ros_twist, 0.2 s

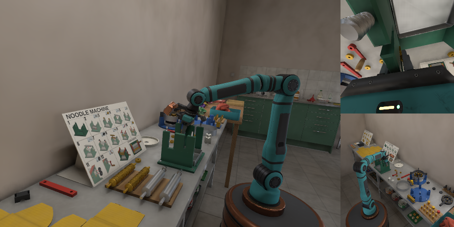R 590 257 108, 21 -1 -98, 6 100 0, 25. Base. Camera 363 1311 455, 28 -94 -21, -95 -30 8

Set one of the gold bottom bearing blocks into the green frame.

twist: {linear: {x: -0.001, y: 0.000, z: -0.003}, angular: {x: 0.00, y: 0.00, z: 0.00}}
gripper: {position: 0.000}
cmd_vel: {linear: {x: 0.000, y: 0.000}, angular: {z: 0.00}}
